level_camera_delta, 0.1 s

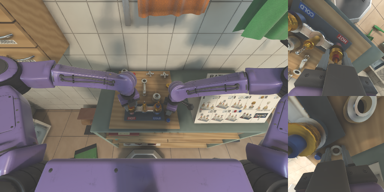R 155 604 282, 0 100 0, 33 0 94, 36. L -73 537 275, 0 100 -1, -89 0 -46, 41. Base. Head 0 57. Camera 629, 0 84 54, 100 0 0

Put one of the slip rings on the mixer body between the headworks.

R500500500500500500488 L500500500500501500510 B500500500
